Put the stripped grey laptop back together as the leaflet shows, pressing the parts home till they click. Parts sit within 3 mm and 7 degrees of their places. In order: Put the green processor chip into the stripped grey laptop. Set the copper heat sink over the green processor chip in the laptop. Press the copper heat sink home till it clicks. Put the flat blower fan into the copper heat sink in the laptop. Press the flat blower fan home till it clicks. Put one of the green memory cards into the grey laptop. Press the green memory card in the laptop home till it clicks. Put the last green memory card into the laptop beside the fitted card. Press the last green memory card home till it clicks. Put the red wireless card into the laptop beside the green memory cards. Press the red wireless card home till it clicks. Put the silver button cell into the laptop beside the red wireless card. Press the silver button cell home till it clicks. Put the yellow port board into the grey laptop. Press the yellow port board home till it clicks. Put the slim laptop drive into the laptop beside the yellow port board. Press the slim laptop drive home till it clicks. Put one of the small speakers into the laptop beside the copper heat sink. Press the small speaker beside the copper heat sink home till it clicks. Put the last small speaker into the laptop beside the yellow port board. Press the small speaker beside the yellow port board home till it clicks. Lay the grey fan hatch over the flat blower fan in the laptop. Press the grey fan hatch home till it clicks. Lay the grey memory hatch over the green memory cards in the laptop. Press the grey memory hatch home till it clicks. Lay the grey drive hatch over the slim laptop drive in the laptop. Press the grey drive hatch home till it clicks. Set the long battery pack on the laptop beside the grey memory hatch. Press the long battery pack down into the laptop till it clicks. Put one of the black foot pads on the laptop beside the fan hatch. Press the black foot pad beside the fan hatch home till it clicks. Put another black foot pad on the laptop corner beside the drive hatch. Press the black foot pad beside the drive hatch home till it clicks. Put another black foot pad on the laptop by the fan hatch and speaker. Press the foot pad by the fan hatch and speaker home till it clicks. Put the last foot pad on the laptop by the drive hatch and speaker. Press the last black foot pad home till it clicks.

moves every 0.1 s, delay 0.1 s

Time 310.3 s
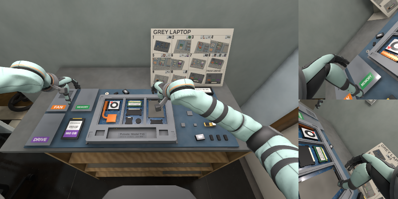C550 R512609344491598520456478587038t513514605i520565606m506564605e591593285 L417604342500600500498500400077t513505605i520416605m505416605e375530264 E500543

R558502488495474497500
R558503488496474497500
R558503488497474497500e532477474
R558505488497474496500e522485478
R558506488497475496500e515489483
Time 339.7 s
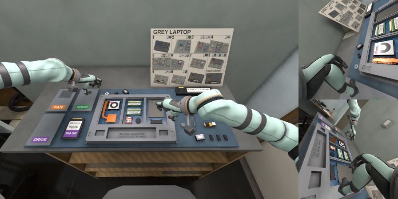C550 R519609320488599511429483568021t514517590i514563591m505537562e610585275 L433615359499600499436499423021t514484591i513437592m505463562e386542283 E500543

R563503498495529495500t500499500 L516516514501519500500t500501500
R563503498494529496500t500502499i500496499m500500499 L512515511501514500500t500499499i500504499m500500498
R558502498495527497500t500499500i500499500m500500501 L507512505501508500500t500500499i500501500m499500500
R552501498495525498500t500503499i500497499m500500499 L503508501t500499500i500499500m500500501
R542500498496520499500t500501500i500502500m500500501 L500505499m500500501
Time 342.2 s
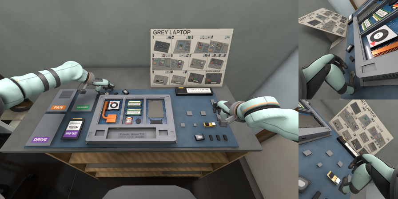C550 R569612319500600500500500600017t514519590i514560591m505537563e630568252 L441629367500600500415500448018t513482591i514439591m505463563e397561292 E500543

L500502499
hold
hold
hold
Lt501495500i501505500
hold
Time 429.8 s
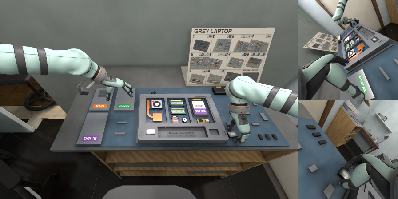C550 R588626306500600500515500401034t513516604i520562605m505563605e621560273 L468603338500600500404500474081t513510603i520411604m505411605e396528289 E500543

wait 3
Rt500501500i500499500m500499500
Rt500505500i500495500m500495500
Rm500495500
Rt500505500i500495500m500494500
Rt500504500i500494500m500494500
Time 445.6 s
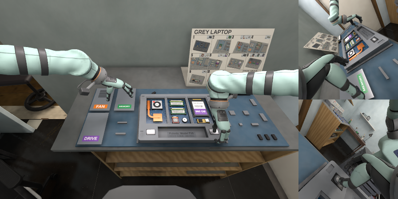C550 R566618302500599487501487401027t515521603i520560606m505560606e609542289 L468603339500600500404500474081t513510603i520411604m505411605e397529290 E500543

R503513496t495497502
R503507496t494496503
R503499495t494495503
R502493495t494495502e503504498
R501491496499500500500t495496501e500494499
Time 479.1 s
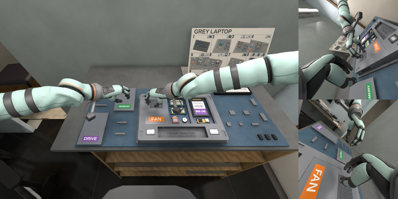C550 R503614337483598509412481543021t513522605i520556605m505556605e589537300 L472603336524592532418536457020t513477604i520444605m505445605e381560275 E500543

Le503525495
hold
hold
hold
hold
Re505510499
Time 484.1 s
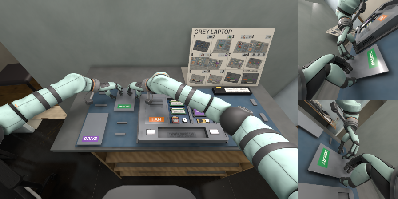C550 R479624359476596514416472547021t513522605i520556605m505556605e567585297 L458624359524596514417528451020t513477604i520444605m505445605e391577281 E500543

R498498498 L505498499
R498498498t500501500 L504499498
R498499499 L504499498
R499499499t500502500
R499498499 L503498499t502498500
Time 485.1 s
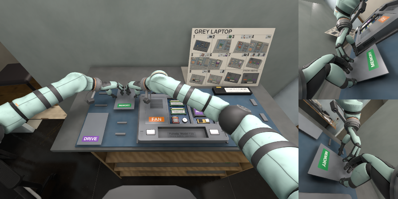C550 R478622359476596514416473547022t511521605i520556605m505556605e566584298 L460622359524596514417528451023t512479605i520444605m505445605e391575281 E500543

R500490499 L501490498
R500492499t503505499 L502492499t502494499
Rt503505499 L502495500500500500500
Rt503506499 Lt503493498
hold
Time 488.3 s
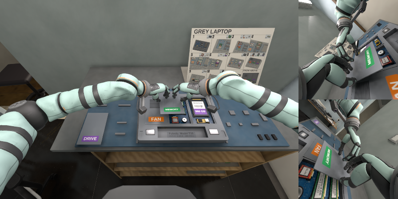C550 R534607339479596521416472546021t512522604i520556605m505556605e618573272 L516607339527594521418534454021t512477605i520444605m505445605e415578297 E500543

R513506493501500500500 L517507493
R504506496t505511498 L508506496
R500504498 L503504497
R498502499 L502502498
hold
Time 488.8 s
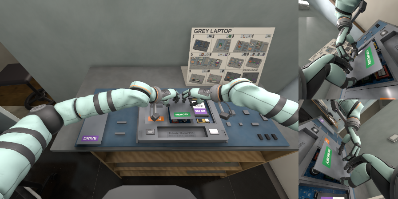C550 R543610336480596522415472545021t512523605i520556605m505556605e623572265 L525611336527594522418534454020t513477604i520444605m505445605e423583297 E500543

Rt505511497
L501499498
hold
Lt505489498
hold
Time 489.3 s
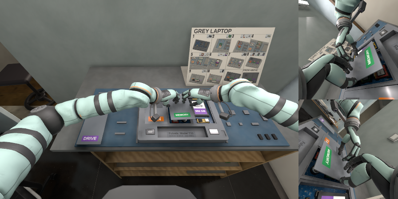C550 R543611336481596522415472545021t512523605i520556605m505556605e623572265 L525612336527594522418534454021t513478604i520444605m505445605e423583296 E500543

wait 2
Lt505489497
R497499499
R497501498500500502500 L500500499500501500500
R496503498500501503500t506511496 L500501499500501501500
R497503498 L501502499t505489497
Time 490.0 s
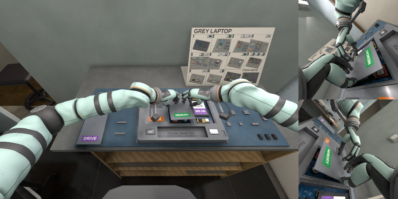C550 R543611336480595522415472545020t512523605i520556605m505556605e623573265 L525612336527594521418534454020t513477605i520444605m505445605e423583297 E500543

R497503499 L501503498
R496502499 L500502498
R496500500t505511497 L500501500
R495499502 L499500501
R494500502500500501500 L498499502501500500500
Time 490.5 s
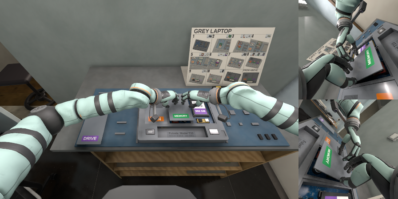C550 R543613337479595522416471546021t513523604i520556605m505556605e622574265 L524614337526594521417533455021t513477605i520444605m505445605e423583296 E500543

R495501501501500502500 L499499501502500501500
R496501499502500503500 L500501499502500501500t504488497
R497502498504500502500t505513497 L501502497504500501500
R498503497506500501500t505514497 L502503496506500500500
R498502496507500501500 L502502496506500499500t503488497
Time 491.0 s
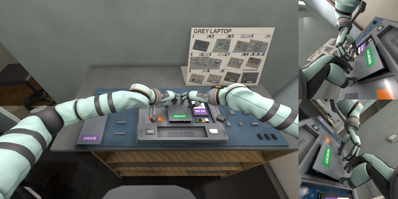C550 R542615337477594525417467545022t513521604i520556605m505556605e621576264 L523615337523594525416533456020t514477605i520444605m505445605e422584296 E500543

R498502496506501501500 L501501496506500499500
R500501497t504514497 L499500497t503488497
R502499498501500501500 L497500498
R503498499 L495499499
R503499499t503509498 L495499499t503492498
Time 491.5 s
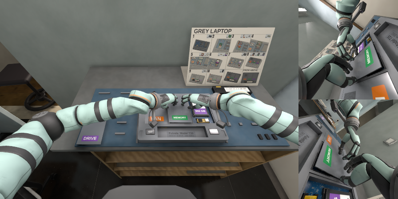C550 R543616336476592533417464542017t514526604i520556605m505556605e623578261 L523616336524592532416536459018t514475604i520444605m505445605e422587294 E500543

R503499500t503506498 L495499499t501494498
R503498500t502503499 L495498499t501497499
R501497499t500501499 L497497499t500500499
R500496499t499498500 L498497499t499503501
Rt497494501 L499497499t498507502
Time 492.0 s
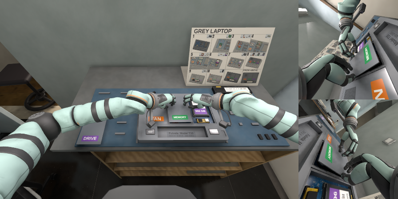C550 R545616336476591533417463542011t517532603i520556605m505556605e624577259 L521616336524592532417537459011t516468602i520444605m505445605e420587293 E500543

Rt497492502 Lt497507502
Lt498506501
Rt498495501
hold
hold
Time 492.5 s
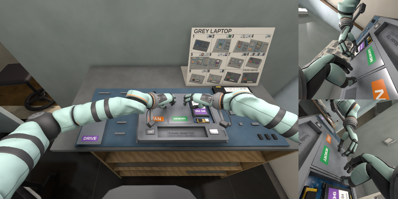C550 R545615336476591533417463542020t513524604i520556605m505556605e624577259 L521615336524592532417537459020t513477604i520444605m505445605e420587293 E500543

R498498499 L498499499
R497499499 L497499499
hold
hold
R498498499 L498497499
R491498499497499499500 L493492499
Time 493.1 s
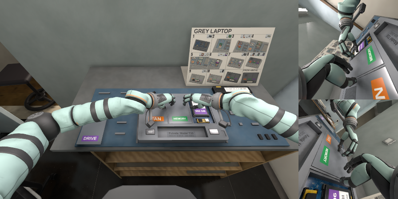C550 R545615336476591533417463542021t513523604i520556605m505556605e624577260 L521616336524592532417537459020t513477604i520444605m505445605e419587293 E500543

R483499500493498497500 L487487499
R474498502489497496500 L478483499
R468497502486497496500 L470480499e473479498
R471497501488498496500 L464480499
R479498500491498497500 L463482498
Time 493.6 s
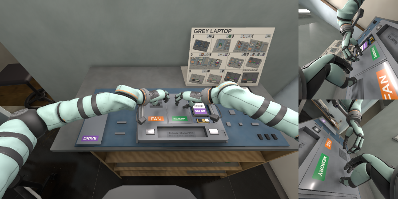C550 R534616337479596517414474544021t513523604i520556605m505556605e617577271 L511609336524591532417537459020t513477604i520444605m505445605e410581293 E500543

R489501499495499498500 L471487498
R497503499 L481491499
R501507499 L491495499
R501510499 L498498499
R500513499
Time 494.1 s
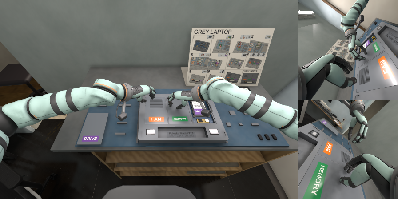C550 R529617337482598508413481544020t513524604i520556605m505556605e613577277 L498603336525591532417537459020t513477604i520444605m505445605e398573289 E500543

R499516500
Rt501496502
R497513501t501495502
R497507501t501494503
R497499501t501493503
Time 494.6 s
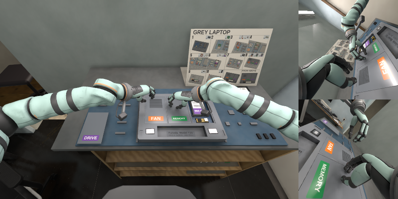C550 R530618338483598508412481545017t512527603i520556605m505556605e612578279 L498603337524591532417537459020t513477604i520444605m505445605e398574291 E500543

R497491500t501493503
R499485499t500494502
R500487497t500499500
Rt500503499
R500497498
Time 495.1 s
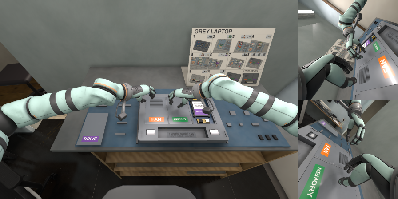C550 R529614337483598508412481545024t513519606i520556605m505556605e613575277 L498603336524592532417537459020t513477604i520444605m505445605e398573289 E500543

hold
hold
hold
L500499499
R500499499
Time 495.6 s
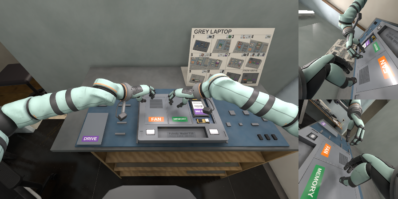C550 R529614337482598508413481544021t513523605i520556605m505556605e613575277 L498603336524592532417537459020t513477604i520444605m505445605e398573289 E500543

hold
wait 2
Le503513497
Le507527493
Le510532490
Le512531489
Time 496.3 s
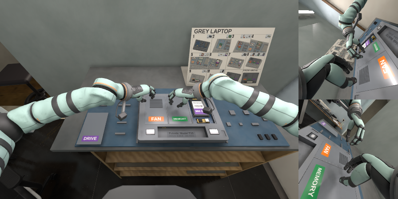C550 R529614337482598508413481544021t513523605i520556605m505556605e613575277 L498603336524592532417537459020t513477604i520444605m505445605e400579287 E500543

hold
hold
Le502504500
hold
hold
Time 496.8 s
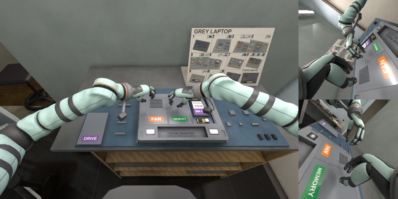C550 R529614337482598508413481544021t513523605i520556605m505556605e613575277 L498603336524592532417537459020t513477604i520444605m505445605e403587284 E500543

R497495499 L495499498
R493492497 L489500496499500500500
R483491494500500501500 L481500494
R473491492 L472501491498500500500
R462493490501501501500 L461503489497500500500
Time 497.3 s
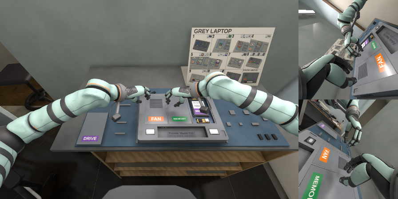C550 R524611336482598508413480545021t513523605i520556605m505556605e612574279 L492604334524592531417536458020t513477604i520444605m505445605e398587282 E500543

R454495488 L453505487496500500500
R451497486501501501500 L450506486496500500500
R452499487501501502500 L450506486496500500500
R452500487501501502500 L451507486496500500500
R453501486501501502500e461519511 L452507487496500500500
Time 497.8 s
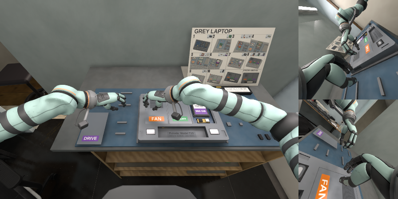C550 R499610330480597510414478546021t513523605i520556605m505556605e598580289 L466607327525594525417533456020t513477604i520444605m505445605e379576266 E500543

R453502487 L452509487496500500500e480476467
R453503487501501502500 L452510487496500500500e484482467
R452504486 L452511486495500501500e488487469
R453505487501501502500 L455512487496500501500e492492473
R454507487 L463513489497500500500
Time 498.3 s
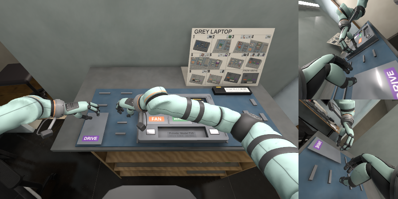C550 R471613323477597511415475547021t513523605i520556605m505556605e575589294 L439614320524595517417530453020t513477604i520444605m505445605e368564247 E500543

R456508487502501502500 L472513492498500500500
R463509489 L484510495498500500500
R473509492 L493508497
R484508495 L499505498
R493507497 L501502499
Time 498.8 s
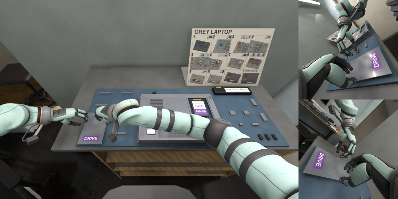C550 R451618318476596513416473548021t513523605i520556605m505556605e555594292 L428620317525596514417529452020t513477604i520444605m505445605e367565239 E500543

R498504498 L501500499
R500502499
R501501499
hold
hold
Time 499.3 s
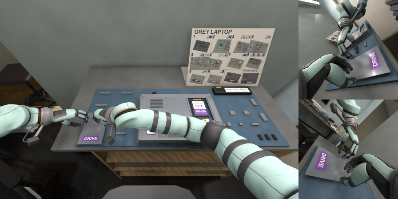C550 R449621317476596513416472548021t513523605i520556605m505556605e552596291 L428621317525596514417529452020t513477604i520444605m505445605e367566239 E500543

hold
hold
L502498499
R503498499
L502498499
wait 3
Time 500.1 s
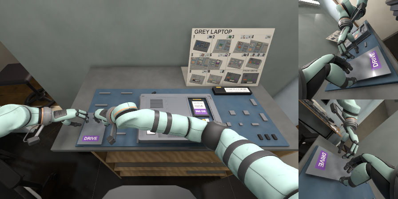C550 R450621317476596513416472548021t513523605i520556605m505556605e553596291 L428621317525596514417529452020t513477604i520444605m505445605e367566239 E500543

R501501499 L501501499500500501500
R502504500501500500500 L502504499
R502505500 L502505499500500501500
R502505500 L501504499
R501503499 L501502499
R500501499 L501501499
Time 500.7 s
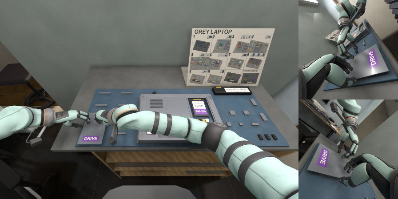C550 R450623318476596514416472547021t513523605i520556605m505556605e554597290 L428624317524596514417527452020t513477604i520444605m505445605e367567239 E500543

R499500499 L503499499
R497499499 L505498499
R497498499 L505498499
R497498499 L505499499
R497498499 L505499499
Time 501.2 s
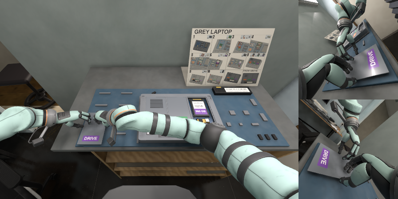C550 R449624318476596514416472547022t513522605i520556605m505556605e552597290 L430624317524596514417527452021t512478604i520444605m505445605e367568240 E500543

R498499499t501502499 L504499499t501498500
R499498499t501504499 L503498499t502497500
R499496499t502505499 L502497500
R500494499 L502495500t503496500
R501492499t502504499 L502492499
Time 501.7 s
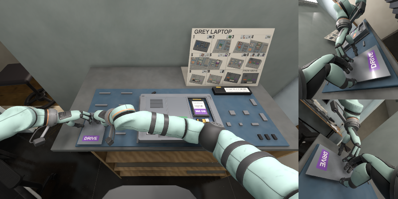C550 R448623318476596514416472547022t511521605i520556605m505556605e551596290 L431624317523596514417527452023t511480605i520444605m505445605e367567241 E500543

R501490498t503505499 L502489498t503495500
R500490498 L501489498t503494499
R500491499t503505499 L501491499
R500492499t503506499 L501493499t503493499
L502495499
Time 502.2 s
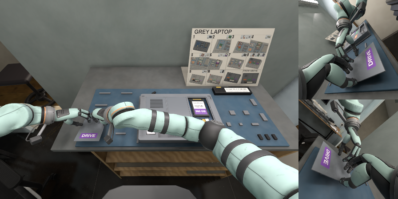C550 R448620318476596514416472547022t512521604i520556605m505556605e551595291 L431620317523596514417527452023t512479605i520444605m505445605e367564240 E500543

R501497499 Lt504493498
Rt504507499
Lt504492498
hold
R500497499t504508499 L502497499
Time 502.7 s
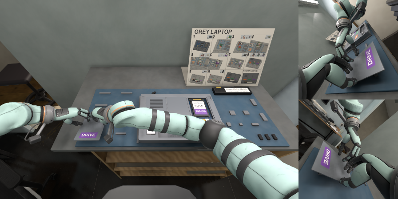C550 R448619318476596514416472547022t512521605i520556605m505556605e551595291 L431619317523596514417527452022t512478605i520444605m505445605e367564240 E500543

R502494499 L504494499
R506490499t504508499 L509490500t504492498
R516487501 L518487502
R527486504t504509498 L529486503t504491498
R539486505t504509498 L541485505501499499500
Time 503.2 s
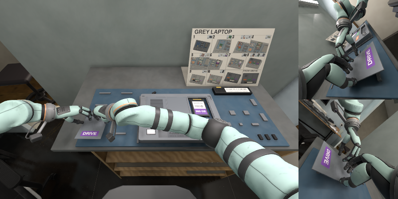C550 R452615318476596514416472547022t512521605i520556605m505556605e555594293 L434616318523596514417527452021t512478604i520444605m505445605e367562242 E500543

R548486506 L550486506
R551487507501500500500t504509498 L555487507501500499500t504491498
R552490508 L556489507
R552491508 L555490507
R552492507t505510497 L555491507501500499500
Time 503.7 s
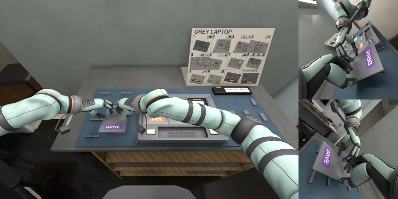C550 R477609322476596515416472547022t512522605i520556605m505556605e578590292 L459610322523596515417528452021t512478604i520444605m505445605e373568259 E500543

R553493507500501500500 L556492507t504490498
R553494507 L556492507
R553494507500500500500 L556493506501500499500
R552495507t505510497 L556494506
R552495507501500500500t505510498 L555495507
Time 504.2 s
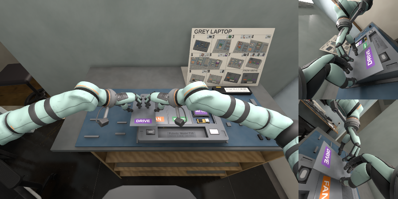C550 R506606327477596516416472547021t512522604i520556605m505556605e604582283 L488607327524596515417528452021t512478605i520444605m505445605e392580280 E500543

R552496507t505511498 L555496507501499498500t505489498
R552497507 L555497507
R552497507500500500500 L555497507502500499500
R551498507 L555498507t505489497
R551500508501500499500 L555499506
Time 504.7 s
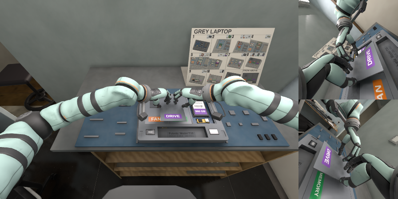C550 R535605332477596516416472547021t512522605i520556605m505556605e622569269 L517606332524596517417529452021t512478605i520444605m505445605e418585294 E500543

R551501508t506511497 L554500506501500498500
R549503507t506512497 L552502506t505489497
R541505505 L544504505
R531506504 L535505503t506488497
R518506502 L522506501
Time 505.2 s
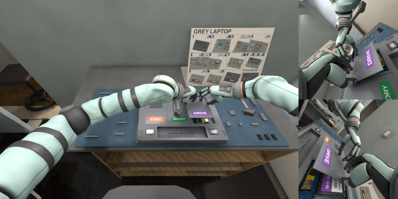C550 R562607336478596517416472546021t513522605i520556605m505556605e628564257 L545608336525595517417530453021t512478605i520444605m505445605e444584298 E500543

R508506501 L511506500
R501505500 L505504499
R498502499 L502502498
R497500498t505512496 L501500498
Rt505513496 Lt506488496
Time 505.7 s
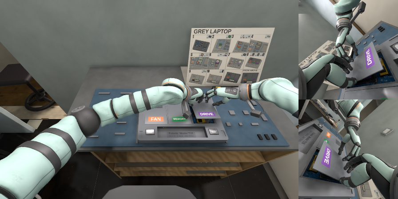C550 R569611337478596517416473546021t513522605i520556605m505556605e629566255 L551611337525595518417530453021t512478605i520444605m505445605e450585297 E500543

hold
hold
hold
Lt506487497
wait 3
R496501497502500500500t506513497 L500501497502500499500
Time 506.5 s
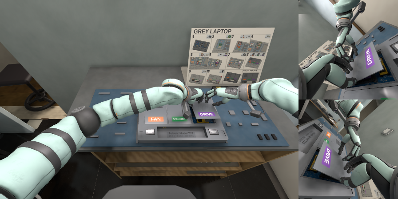C550 R569611337478596517416473546021t512523604i520556605m505556605e629566255 L551612337525595518417530453021t512478604i520444605m505445605e450585297 E500543

R495503497503500500500 L500503496503500498500
R496503497 L500503497t506487497
R497503498 L500503498t506486496
R496502499 L500502499
R496501500 L500501500
